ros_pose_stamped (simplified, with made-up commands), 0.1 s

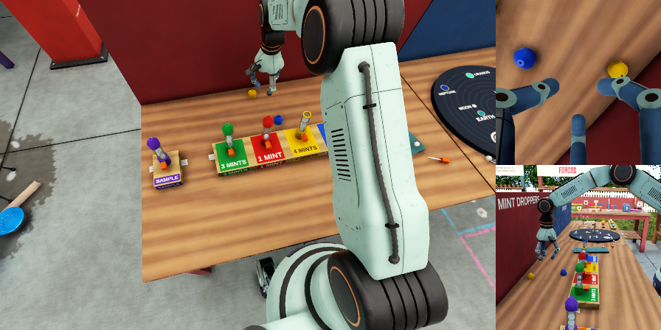R 630 -25 113, 6 -1 -100, 100 1 6, 48, tips 0 -32 146, 28 16 146, -28 16 146. Base. Head -14 62. Camera 34 195 685, 45 -11 -88, -24 -97 0
pose: {position: {x: 0.6298, y: -0.0245, z: 0.1135}, orientation: {x: 0.702, y: 0.712, z: 0.019, w: 0.025}}
gripper: {position: 0.0483}
thumb: {thumb_x: 0.0000, thumb_y: -0.0324, thumb_z: 0.1464}
index: {index_x: 0.0278, index_y: 0.0159, index_z: 0.1463}
middle: {middle_x: -0.0278, middle_y: 0.0162, middle_z: 0.1462}
base: {forward: 0.0000, left: 0.0000, turn_left: 0.000}
head: {pan: -0.245, tilt: 1.083}

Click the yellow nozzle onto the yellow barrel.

pose: {position: {x: 0.6748, y: -0.0068, z: 0.0885}, orientation: {x: 0.702, y: 0.711, z: 0.029, w: 0.034}}
thumb: {thumb_x: 0.0000, thumb_y: -0.0321, thumb_z: 0.1461}
index: {index_x: 0.0280, index_y: 0.0159, index_z: 0.1462}
middle: {middle_x: -0.0276, middle_y: 0.0157, middle_z: 0.1459}
head: {pan: -0.242, tilt: 1.083}
